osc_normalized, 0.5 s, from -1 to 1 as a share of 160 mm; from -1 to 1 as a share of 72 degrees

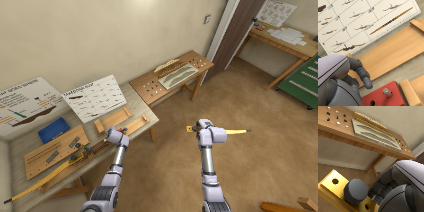R 516 -278 205, 0 -1 -100, 100 0 0, 33, tips 16 23 124, 23 71 125, 5 70 125, -12 43 56, -28 40 51. L 530 342 73, 1 1 -100, -70 -72 -1, 27, tips 15 -17 108, 23 -75 110, 5 -44 73, -11 -40 65, -27 -37 59. Base. Head 0 58. Camera 229 0 968, 53 0 -85, 0 -100 0

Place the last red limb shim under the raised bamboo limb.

[0.000, 0.000, 0.000, 0.000, 0.000, 0.000, 0.63, -0.004, -0.006, 0.000, 0.000, 0.000, 0.000, 0.000, 0.000, 0.000, 0.000, 0.000, 0.000, 0.000, 0.000, 0.000, -0.165, -0.018, 0.342, 0.000, 0.002, -0.056, 0.41, 0.001, 0.006, 0.000, 0.003, -0.008, 0.001, 0.000, 0.001, 0.006, 0.000, 0.000, 0.000, 0.000, 0.000, 0.000, 0.000, 0.000, 0.000, 0.000, 0.000]
